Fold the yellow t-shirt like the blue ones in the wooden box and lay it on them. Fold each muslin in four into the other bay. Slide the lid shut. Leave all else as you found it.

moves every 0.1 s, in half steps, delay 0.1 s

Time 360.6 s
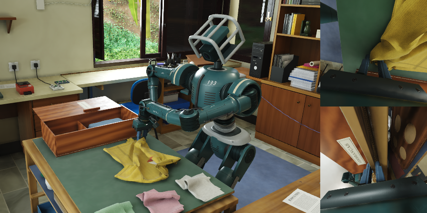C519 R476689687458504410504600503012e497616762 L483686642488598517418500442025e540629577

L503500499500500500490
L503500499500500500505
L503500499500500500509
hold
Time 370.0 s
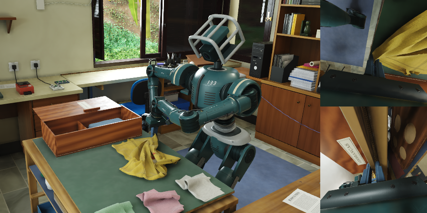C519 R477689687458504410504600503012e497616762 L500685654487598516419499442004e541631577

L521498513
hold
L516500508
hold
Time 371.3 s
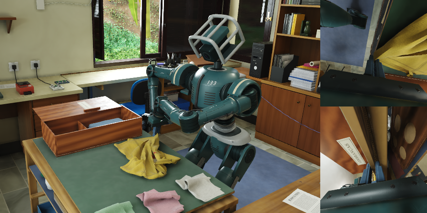C519 R477689687458504410504600503012e497616762 L502685656486598516419498441004e540631578

hold
hold
L519498516e496496507
L521498524
L522498527
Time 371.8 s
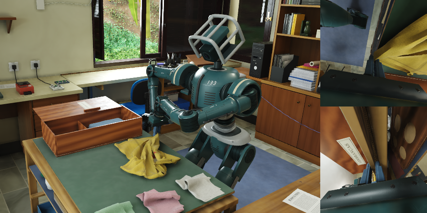C519 R477689687458504410504600503012e497616762 L503685657486598515419498441004e540631578

L521500524
L520500522
hold
hold
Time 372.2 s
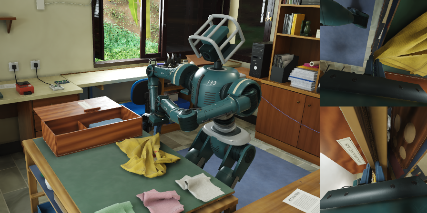C519 R477689687458504410504600503012e497616761 L503685659486598515419497441005e539630581

L519498512
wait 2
L521498520
L523498525
L524498528
L526498529
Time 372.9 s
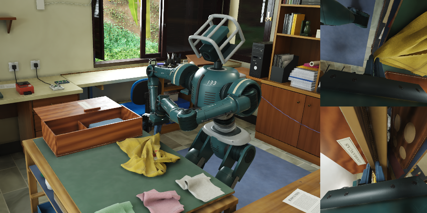C519 R477689687457504410504600503012e497616761 L504685661485598515419497441005e539631582

L523498525
L521498520
hold
hold
hold
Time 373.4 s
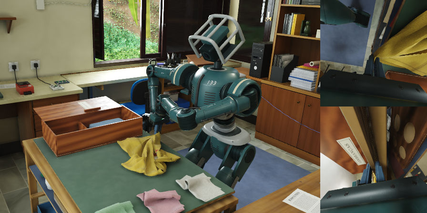C519 R477689687458504410504600503012e497616761 L504685662485598514420497441005e538631583

hold
L524498523
L526498529
R495488497 L527498531
L528498534
hold
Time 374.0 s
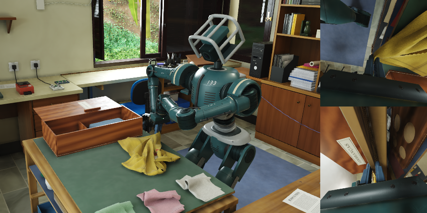C519 R477689687458505410504600503012e497616762 L505685665485598514420497441004e538631586

hold
L522496518
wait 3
L523496525
L527496531
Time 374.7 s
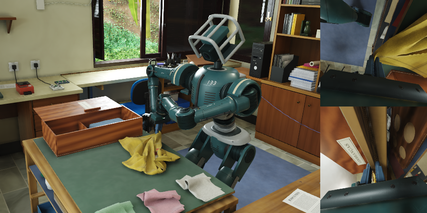C519 R477689687458505410504600503012e497616762 L506685665485598514420497440004e538631586

L528496537
L528496537
hold
hold
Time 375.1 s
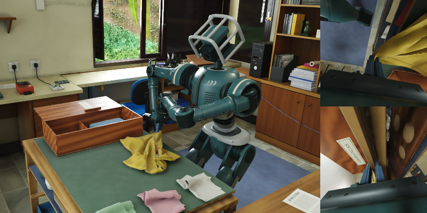C519 R478689688458505409504600503012e497615762 L506685669485598513420496440004e537631589

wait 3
L528496530
L529496535
L532496539
L532496539
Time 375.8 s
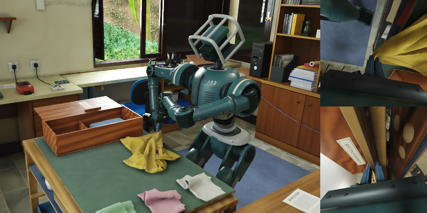C519 R478689688458505409504600503012e497615762 L507685670485598513420496440004e537631590

hold
L529494528
hold
hold
L533496528
